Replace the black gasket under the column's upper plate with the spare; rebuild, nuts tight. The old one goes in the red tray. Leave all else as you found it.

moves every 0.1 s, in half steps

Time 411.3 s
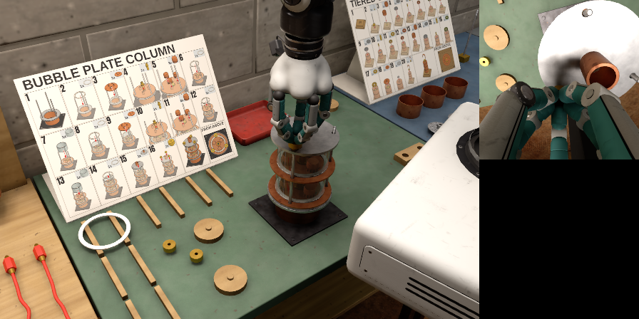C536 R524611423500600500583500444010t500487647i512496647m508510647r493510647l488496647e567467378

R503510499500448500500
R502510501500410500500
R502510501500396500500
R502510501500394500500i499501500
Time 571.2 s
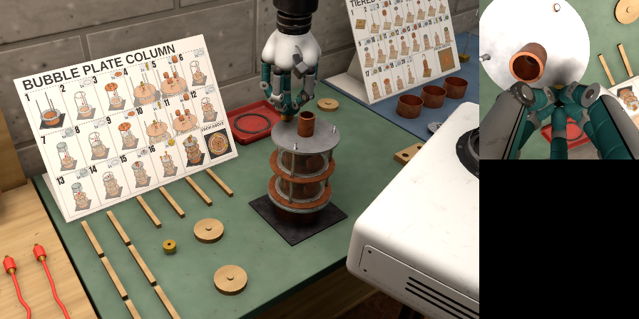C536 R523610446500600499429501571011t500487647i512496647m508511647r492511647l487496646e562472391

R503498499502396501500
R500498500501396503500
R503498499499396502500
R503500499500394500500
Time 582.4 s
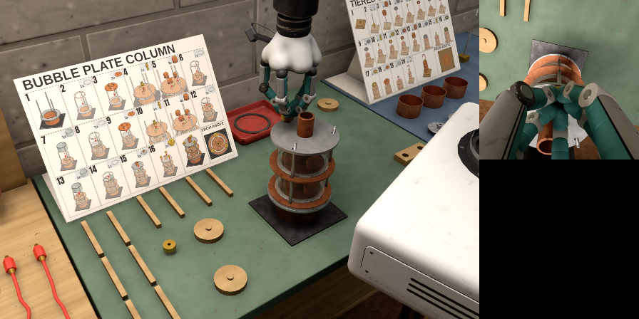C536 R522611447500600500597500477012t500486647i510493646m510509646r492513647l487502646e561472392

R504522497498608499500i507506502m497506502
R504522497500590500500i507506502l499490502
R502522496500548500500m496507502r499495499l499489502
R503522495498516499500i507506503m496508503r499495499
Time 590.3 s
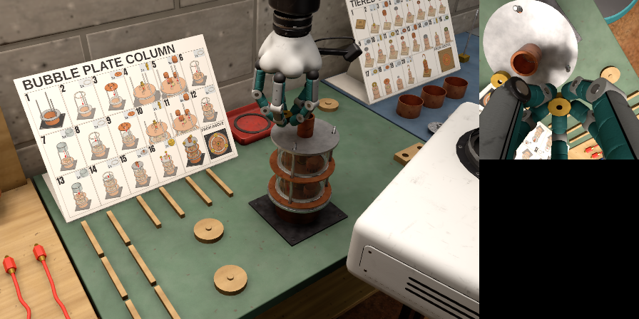C536 R522602427500600499418499443021t500482646i517494647m511515646r489515646l483494646e568466376

R590472536500426500500
R588480535500428500500
R583496532501430498500
R566526525501436498500
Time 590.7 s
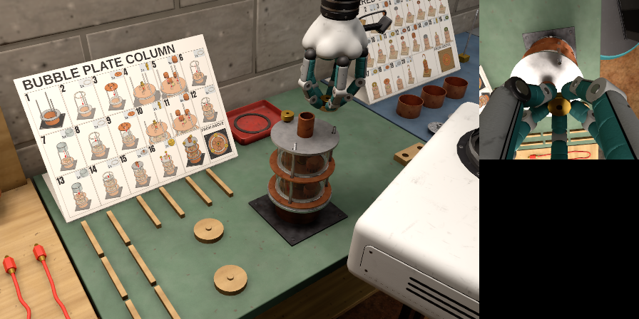C536 R538599433499600499454499411021t500482646i517494647m511515646r489515646l483494646e576465372

R544548519501450498500
R522548509501472498500
R507532504
R503514499
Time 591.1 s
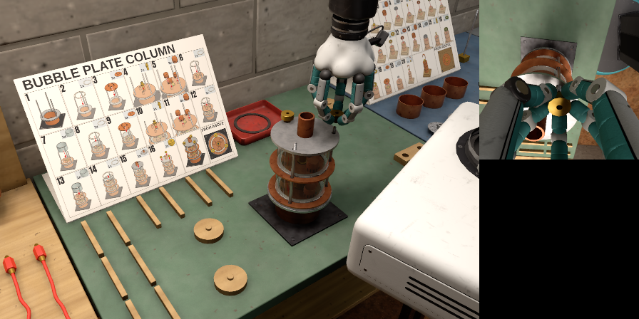C536 R544608436500600499476499403021t500482646i517494647m511515646r489515646l483494646e573466379

R503504499
hold
hold
hold
R500502500i491504495
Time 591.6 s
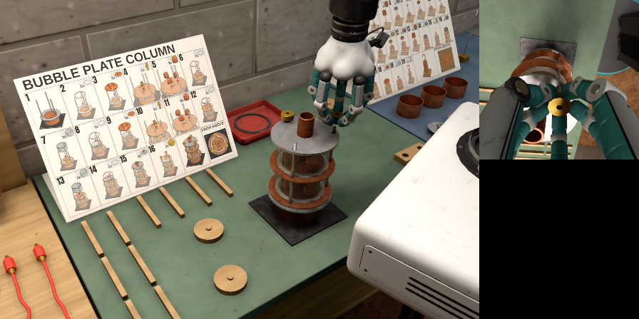C536 R544609436500600500476500403021t500482646i517494647m511515646r489515646l483494646e573467380

R500506500
R502508501
R502510501
R502510501
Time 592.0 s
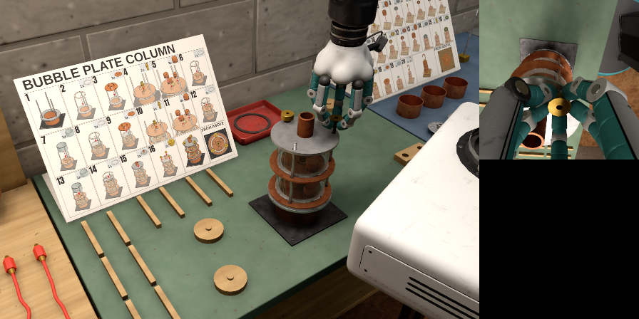C536 R544611436500600499476500403021t500482646i517495646m511515646r489515647l483494646e572467381

R503510499
R503510499
R501510498
R501510498
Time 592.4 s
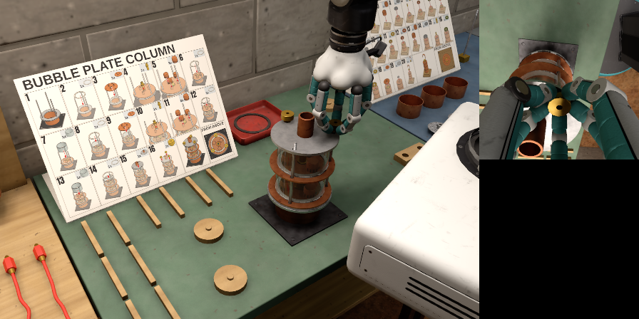C536 R544613436500600500476500403021t500482646i517495646m511515646r489515647l483494646e571468384

R503508499
hold
R503498499
hold
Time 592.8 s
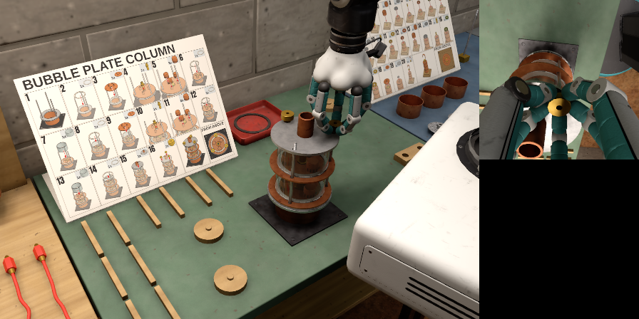C536 R544614436500600500476500403021t500482646i517495646m511515646r489515646l483494646e571468384

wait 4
Rt500503499i495501498m498496498r503495498l504502498
R503498499t500501500i499500500m500499500r500499500l501500500
Rt500499500i501500500m500501500r500501500l499500500
Rm500501500
Rt500499499i501500499m501501499r500501499l499500499
R500498500t500499499i501500499r499501499
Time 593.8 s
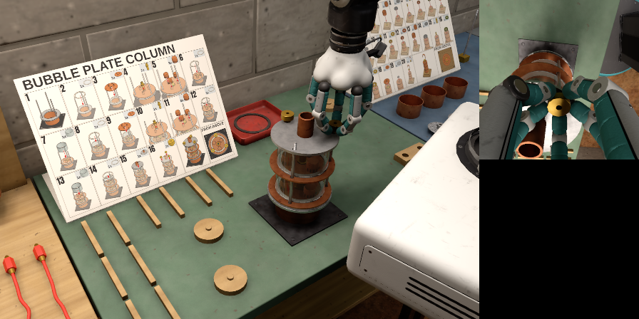C536 R544613436500600500476500403025t500480646i519494646m512517646r488517647l481494646e571468384

R500490500t500497500i503499500m502502500r498502500l497499500
R501482498
R501478498m501501500r499501500
R501478498
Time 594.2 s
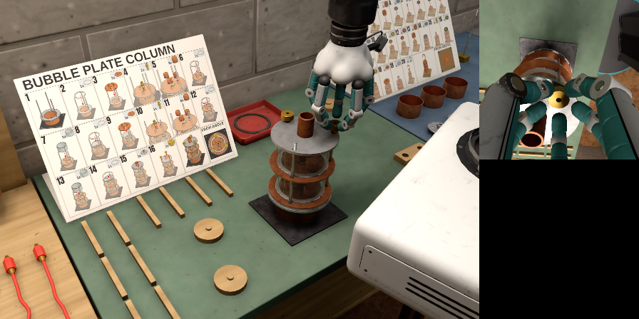C536 R544611436500600500476500403029t500478646i521493646m513518646r487519647l478493647e572467381

R502486501t500499500
hold
Rm500501501
hold
Rt500502500i499500500m500499500r501499500l502501500
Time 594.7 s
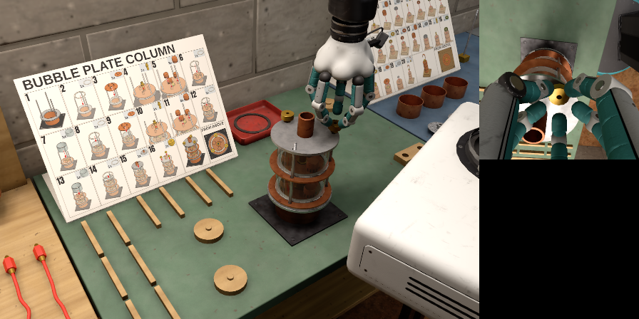C536 R544609436500600500476500403030t500477646i522493646m513519647r487519646l478493647e573467380

R501500498502492501500t500505500i495501500m498496500r503496500l505502500
R501500498502482501500t500508500i492502500m497495500r505493500
R502500501502480501500t500505500i495501500m497496500r503496500l505502500
R502498501500480500500t500505500i495502500m497496500r503496500l505502500
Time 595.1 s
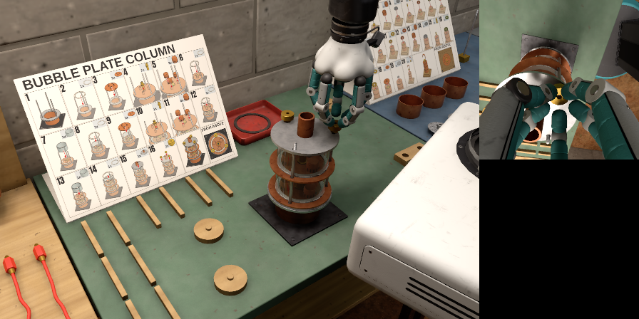C536 R544609436500600501486501401018t500484647i516495647m511515647r490514647l483495647e573467380

R503498499500478500500t500502500i498501500r501498500l503501500
R500500500500478500500t500504498i495502497m496496497r503495497l505501497
R500500500500480500500t500501500i498501500m499499500r501499500l502500500
R503498499500480500500t500501499i498501499m499498499r501499499l502501499
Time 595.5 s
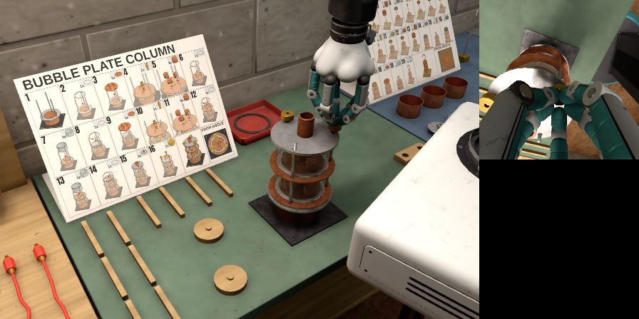C536 R544609436500600500500500400011t500487646i513496646m508511646r492511645l487496646e573467380

R503498499500480500500t500503499i495502498m497495498r503496498l506502498
R503498499500480500500t500506497i492503495m495493495r505493495l509503495
R502500501500478500500
R502500501500480500500t500499502i502499502m501501502r499502502l498499502
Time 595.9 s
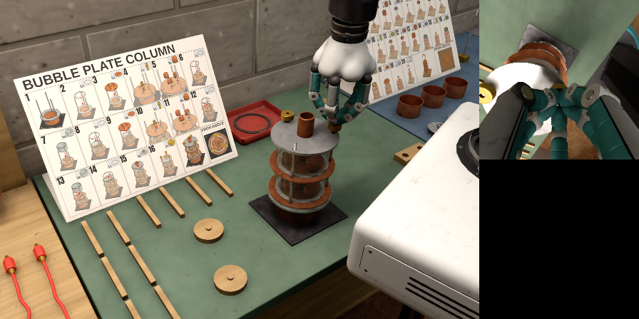C536 R544609436500600500518500402006t500489645i510497645m506509644r494509644l490497645e573467380

R500500500500488500500t500499500i500500501m500500501r500500501l501500500
Rt500501499i498501499m499498499r501499499l502501499
Rt500499500i501500500m500500501r500500501l499500500
R503498499m500500501
hold
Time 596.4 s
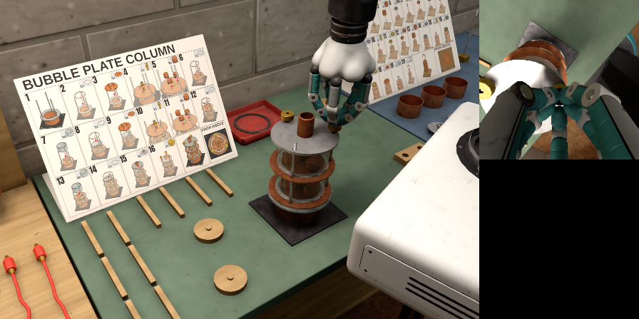C536 R544609436500600500523500403010t500487646i512496646m508510647r493510646l488496646e573467380

hold
hold
Rm500500499
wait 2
R502508501
R502514501499508502500
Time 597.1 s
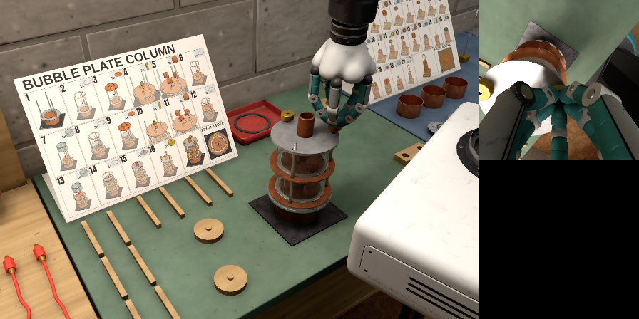C536 R544610436500600500523500403011t500487646i513496646m508511647r493511647l487496646e572467380

R502512501499544502500
R502510501500582500500r499500500
R502510501500602500500
R502510501500606500500
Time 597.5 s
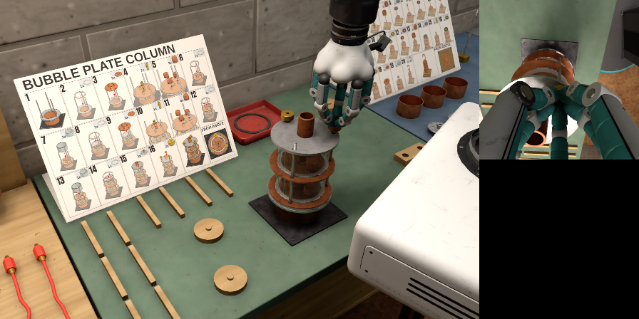C536 R544610436499600500463500407010t500487646i512496646m508510646r493510646l487496646e572467381

R502510501500606500500i500500501m499500501l501500501
R502510501498606499500
R503510499498606499500r498500501
R503510499500606500500r499500500
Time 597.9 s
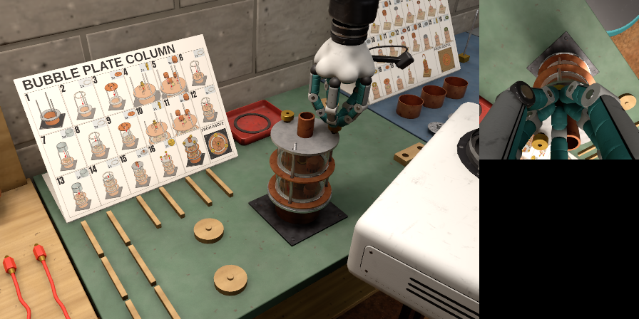C536 R544610436499600501408500462011t500487646i512496647m508510647r492511647l488496647e572467381

R501510498500606500500m498500500
R501510498498606499500i499500500l500499500
R503512499497606501500t500501500
R501512498499606502500
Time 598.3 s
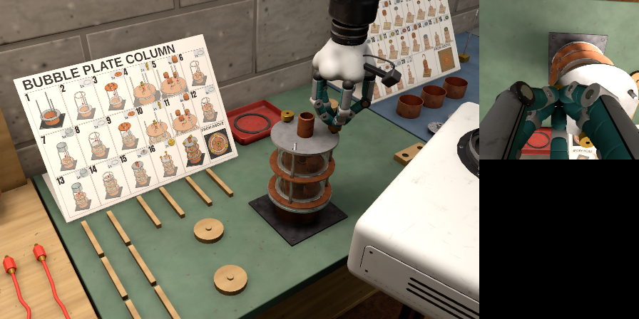C536 R544610436499600501408499539010t500487647i512496647m508510647r492511647l487496647e572467381

R501510498500606500500r501500500
R501510498498606499500i500501500m499501500
R501510498497606501500
R501510498499606502500l501500500
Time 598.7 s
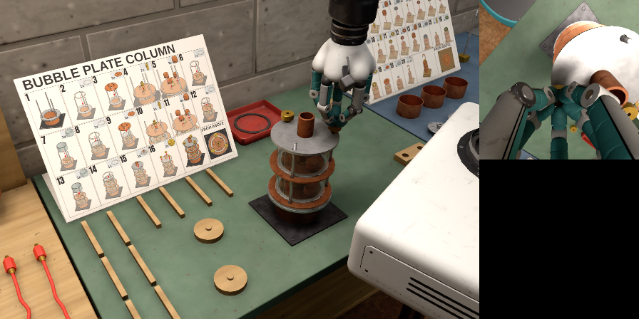C536 R544610436500600501454499589010t500487647i512496647m507510647r492511647l487496647e572467381

R501510498499606502500
R501510498499606502500m500501500l502499500
R500510500500606500500r500499500
R500510500500606500500
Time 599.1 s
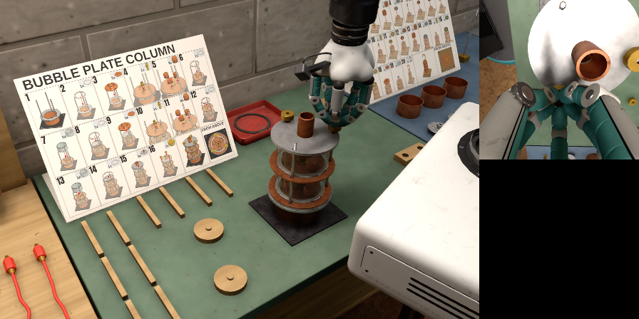C536 R544610436500600501540499592010t500487647i512496647m507510647r492511647l487496647e572467381

R500510500499606502500
R500510500499606502500
R500510500499606502500
R500510500500606500500
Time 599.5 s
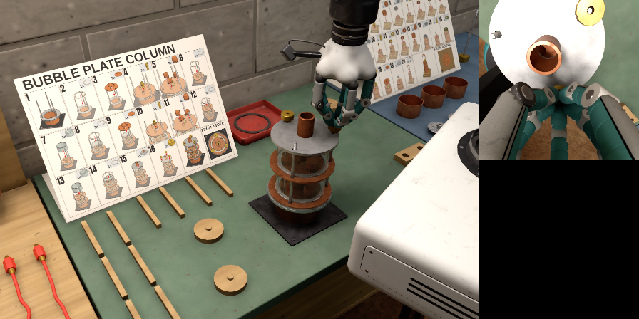C536 R544610436499600500593500536010t500487647i512496647m507511646r492511647l487497647e572467381

R500510500500606500500i501501501
R500510500500606500500
R500510500500606500500m500499500l502498500
R500510500500606500500r501499499
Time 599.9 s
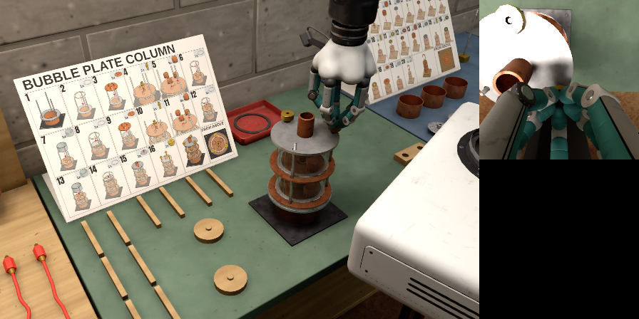C536 R544610436500600501595500468011t500487647i512497647m507511647r492511647l488497647e572467381

R502510501499606502500
R502510501499578502500i501500500r501498499
R502510501500536500500l502497500
hold
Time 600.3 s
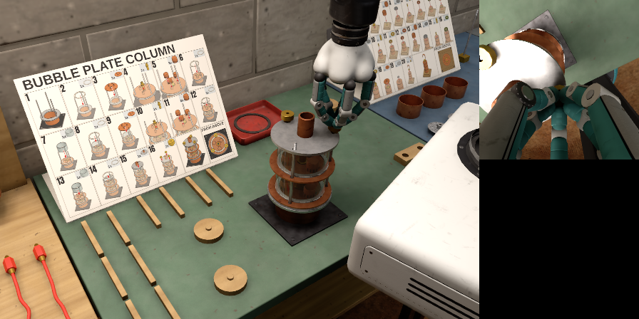C536 R544610436499600501563501423010t500487647i512496646m508511646r492511647l488497647e572467381

Rr501498499
hold
R502504501i500499500
R502496501r501498498
R502494501500472500500r501499499
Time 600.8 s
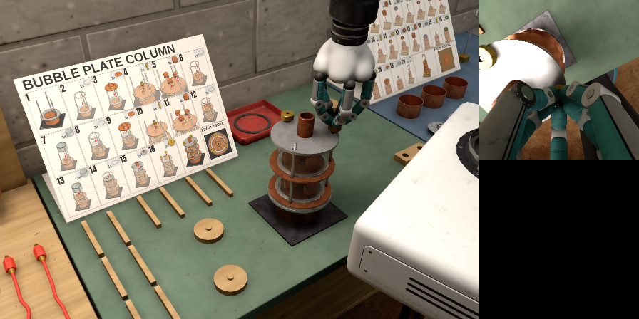C536 R544610436499600501563501423010t500487647i513496647m508510647r492510647l488495647e573467380

R502494501500430500500l500500499
R502496501500404500500r500501501l500501500
R500498500500396500500i500501500l499501500
R501500498500396500500
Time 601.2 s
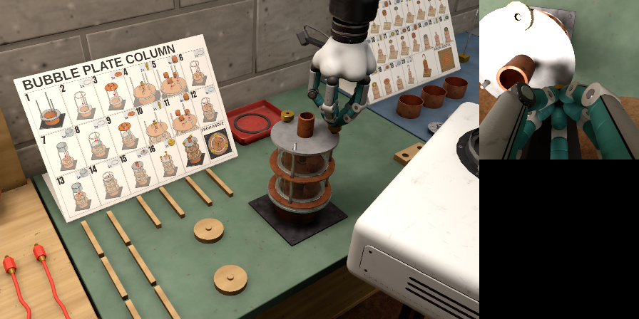C536 R544609436499600500597501476010t500487647i513496647m508510647r492511647l488496647e573467380

R503500499500396500500
R502500501500396500500
R502500501502396501500
R503500499502394501500
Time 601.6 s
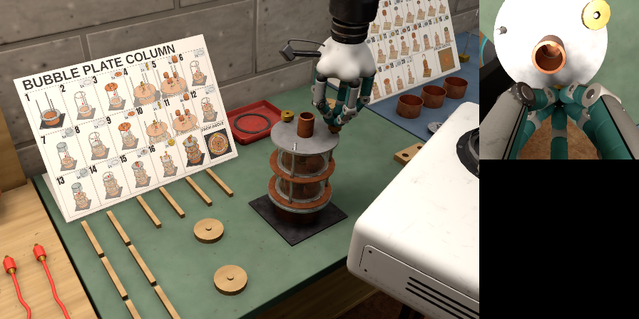C536 R544609436499600501580500560010t500487647i513496647m508510647r492511647l487496647e573467380

R503498499500394500500
R500498500501396498500
R500500500500396500500
R503500499500396500500
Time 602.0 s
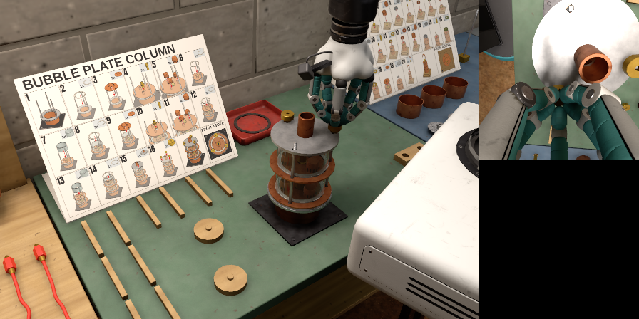C536 R544609436499600500513500599010t500487647i513496647m508510647r492511647l487496647e573467380

R503500499500396500500
R502498501500396500500
R500498500500396500500
R500500500500394500500
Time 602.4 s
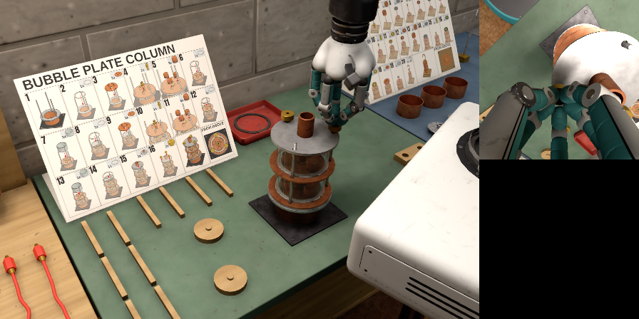C536 R544609436499600500447500585010t500487647i513496647m508510647r492511647l487496647e573467380

R503500499500394500500
R503500499502396501500
R503498499502396501500
R502498501501396498500
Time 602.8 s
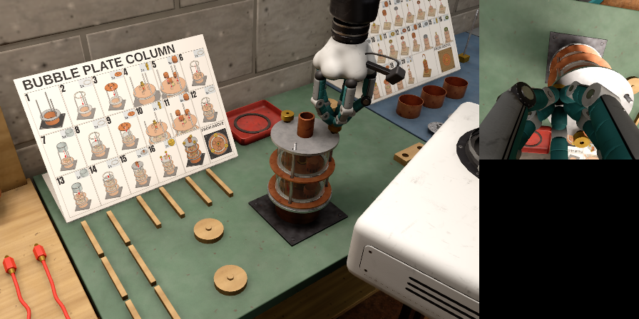C536 R544609436499600500402499521010t500487647i513496647m508510647r492511647l487496647e573467380

R502500501501396498500
R500500500500394500500
R501500498500394500500
R503498499500396500500
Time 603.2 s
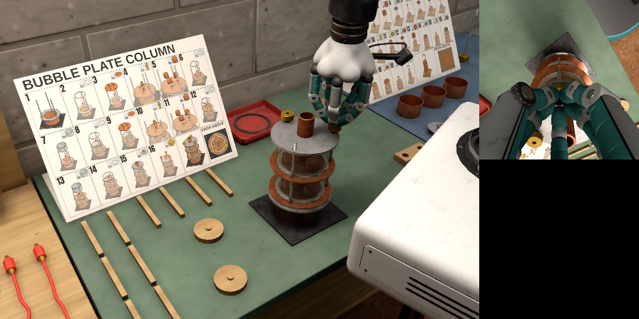C536 R544609436500600500417500445010t500487647i513496647m508510647r492511647l487496647e573467380

R503498499500396500500
R502498501502396501500
R500500500502396501500
R501500498500396500500
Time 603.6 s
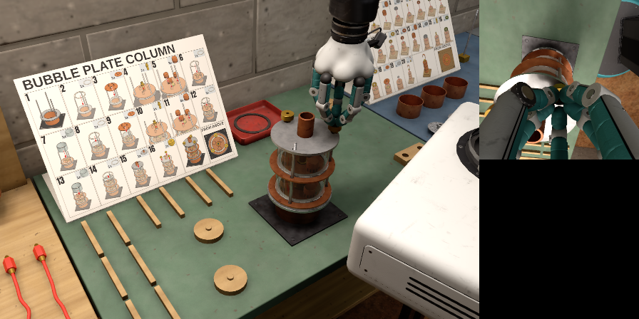C536 R544609436499600500490500400010t500487647i513496647m508510647r492511647l487496647e573467380

R503502499500408500500
R502510501500448500500
R502514501500498500500
R503510499500550500500
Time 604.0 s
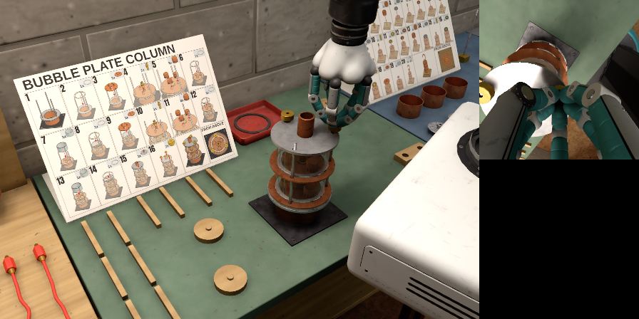C536 R544610436499600500520500402010t500487647i513496647m508510647r493511647l488496647e572467381

R503510499500588500500
R502510501500604500500m500501500
R500510500500608500500i499500500
R501510498500608500500m499501500r499499500
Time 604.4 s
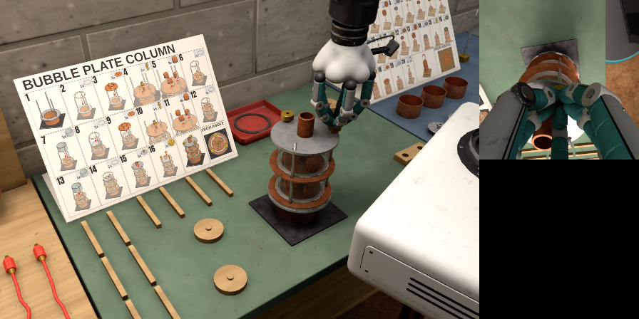C536 R544610436499600501442500418010t500487647i513496646m508510646r493511647l488496647e572467381

R503510499498608499500
R503510499497608501500l501499500
R501510498499608502500
R501510498500606500500
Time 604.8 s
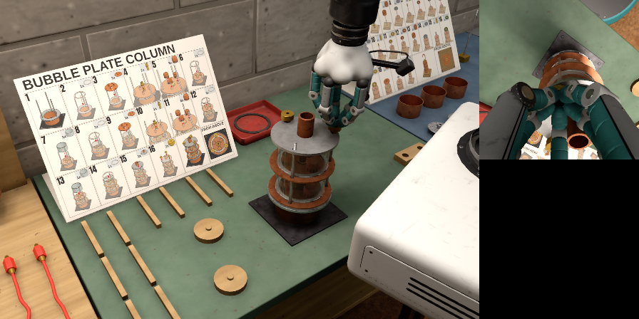C536 R544610436499600501403499474010t500487647i512495646m508510646r493510646l487496647e572467381

R501510498498606499500
R500510500497608501500i500501500
R501510498499608502500
R501510498500608500500
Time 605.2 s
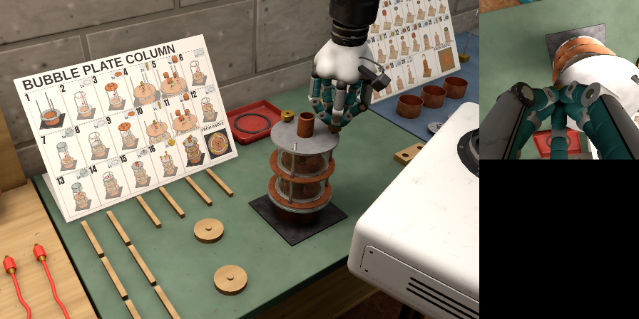C536 R544610436499600501414499551010t500487647i512495646m507511646r493510646l487496647e572467381

R501510498497608501500i500502501
R501510498497606501500
R501510498499606502500
R501510498500608500500r500501500
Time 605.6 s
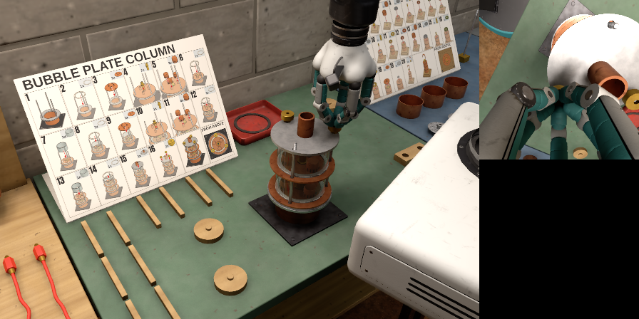C536 R544610436500600501475499597010t500487647i511496647m507511646r492510647l487496647e572467381

R500510500500608500500l502499500
R500510500499608502500
R500510500499608502500m500499500
R500510500499606502500r500499500
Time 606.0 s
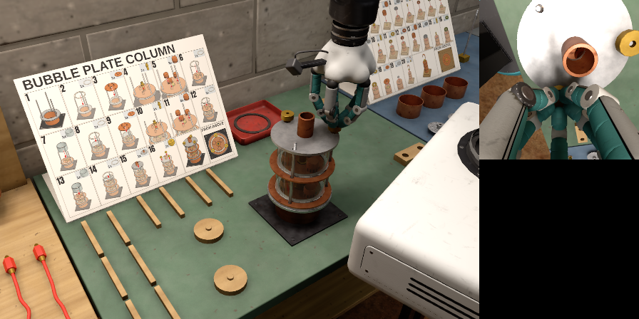C536 R544610436500600500560500580010t500487647i511496647m507511647r492511647l487497647e572467381

R500510500500606500500i501501500
R500510500500608500500
R500510500500608500500l502498500
R502510501499608502500i501501500m500499500r500499500
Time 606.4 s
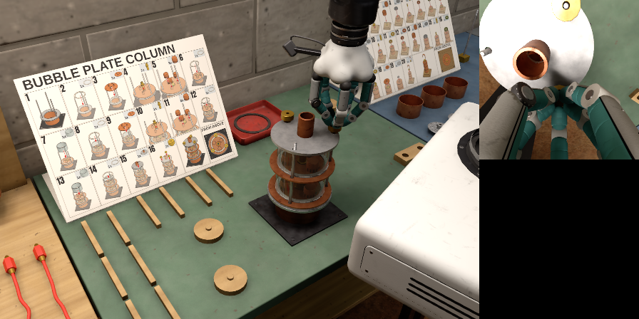C536 R544610436500600501599500513010t500487647i512496647m507511647r493511647l488496647e572467381

R500510500499606502500i501501500l502498500
R500510500500606500500
R500510500500608500500
R502510501500606500500i501500500
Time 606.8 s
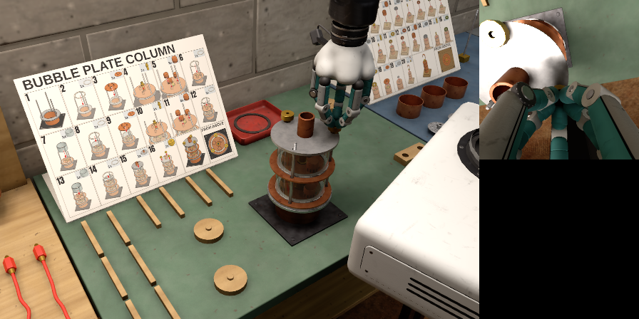C536 R544610436500600500579501439010t500487647i512496647m508510647r493510646l488496647e572467381

R502510501500572500500
R502510501500530500500i500499500
hold
Ri499500500
hold
R502504501
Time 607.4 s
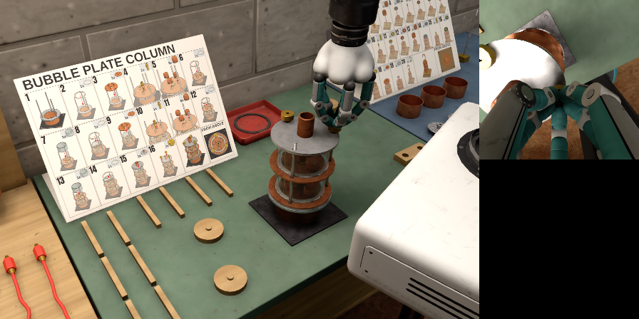C536 R544610436500600500564501423009t500487647i513496647m508510647r493510646l488496647e572467381

R502496501500498500500
R502494501500466500500
R502494501500424500500l500500499
R502496501500402500500
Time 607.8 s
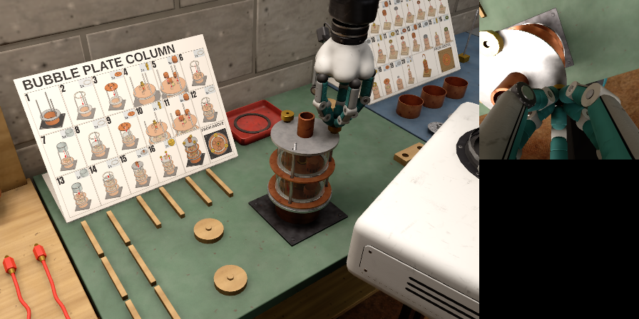C536 R544609436500600500583500444010t500487647i512496647m508510647r492510647l488495647e573467380

R500498500500396500500l499501500
R500500500500396500500
R503500499500396500500
R503500499502396501500
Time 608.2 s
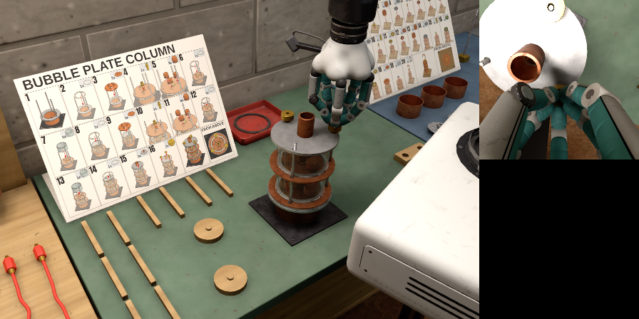C536 R544609436500600500598500519010t500487647i512496647m508510647r492510647l487496647e573467380

R503500499502396501500
R502500501500394500500
R502498501500394500500
R500498500500396500500
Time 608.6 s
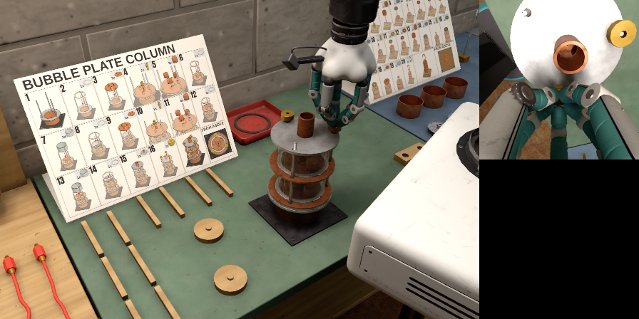C536 R544609436499600501555500584010t500487647i512496647m508510647r492510647l487496647e573467380

R501500498500396500500
R503500499500396500500
R503500499500396500500
R502500501501396498500
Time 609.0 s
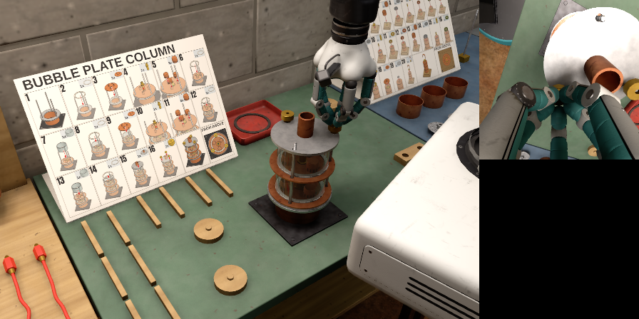C536 R544609436499600500480500598010t500487647i512496647m508510647r492510647l487496647e573467380

R502500501501394498500
R500498500500394500500
R501498498500396500500
R503498499500396500500
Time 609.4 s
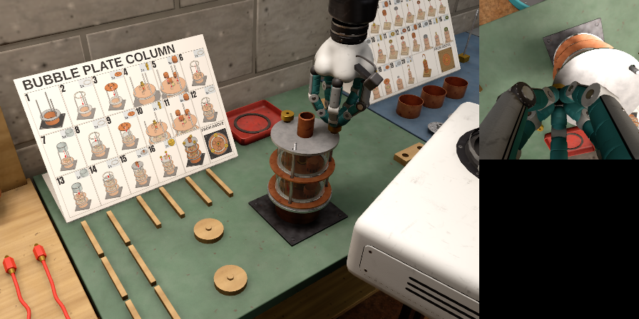C536 R544609436500600500416500554010t500487647i512496647m508510647r492510647l487496647e573467380

R503500499500396500500
R502500501500396500500
R502500501500396500500
R500498500500396500500
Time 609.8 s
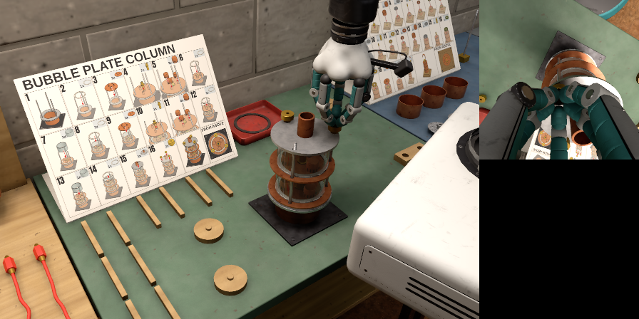C536 R544609436500600500402500478010t500487647i512496647m508510647r492510647l487496647e573467380

R501498498502394501500
R503500499502394501500
R503500499500396500500
R502498501500396500500
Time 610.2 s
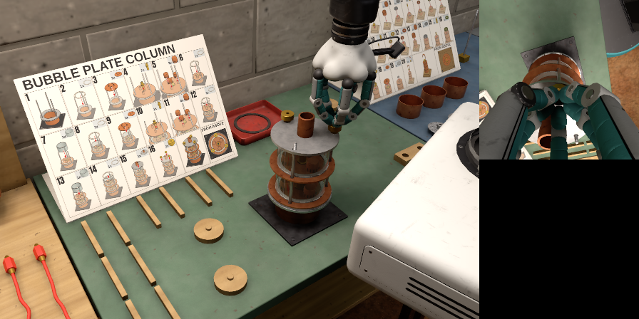C536 R544609436499600500447500415010t500487647i512496647m508510647r492510647l487496647e573467380

R502498501500396500500
R502500501502396501500
R501504498502416501500
R501510498500456500500
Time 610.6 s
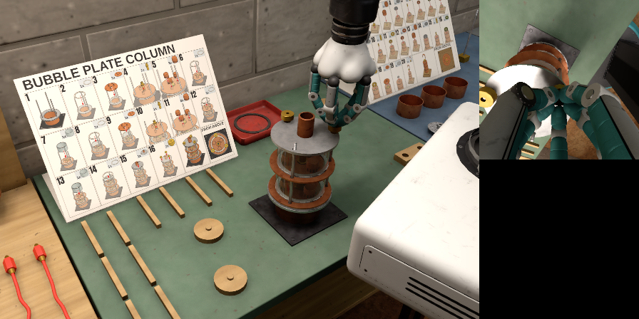C536 R544610436499600500518501402010t500487647i512496647m508510647r492510647l487496647e573467380

R503514499500508500500
R502510501500560500500
R502510501500594500500m500501500
R502510501500606500500
